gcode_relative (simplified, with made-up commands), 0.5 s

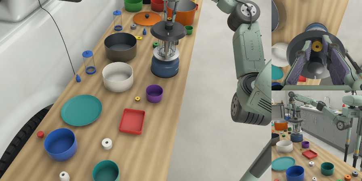R 785 -201 282, 0 0 -100, -74 -67 0, 23. Base. Camera 108 636 847, 52 -47 -71, -68 -74 -1

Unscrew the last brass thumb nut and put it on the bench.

G91 G1 X-0.3 Y0.4 Z0.2 A-0.1 B-0.1 C58.7 S15.9
